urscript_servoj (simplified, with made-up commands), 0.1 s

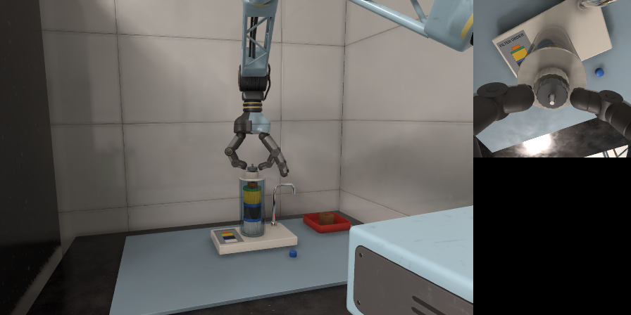R joints -25 50 -39 80 34 61 104, 844 28 250, 0 1 -100, -56 -83 -1, 34, tips 0 -30 157, 30 100 174, 0 28 160, -30 100 173. Torso joints 605. Camera -33 414 415, 93 -35 -13, -36 -93 -1
servoj([-0.4424, 0.8801, -0.6889, 1.4031, 0.6002, 1.0691, 1.8122])
rq_move(198)
set_thumb([0.000, -0.030, 0.157])
set_index([0.030, 0.100, 0.174])
set_middle([0.000, 0.028, 0.160])
set_ring([-0.030, 0.100, 0.173])
set_torso([0.605])

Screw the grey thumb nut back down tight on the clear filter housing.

servoj([-0.4477, 0.8477, -0.7025, 1.3948, 0.5806, 1.1054, 1.8223])
rq_move(185)
set_thumb([0.000, -0.034, 0.158])
set_index([0.030, 0.121, 0.160])
set_middle([0.000, 0.031, 0.159])
set_ring([-0.030, 0.120, 0.160])
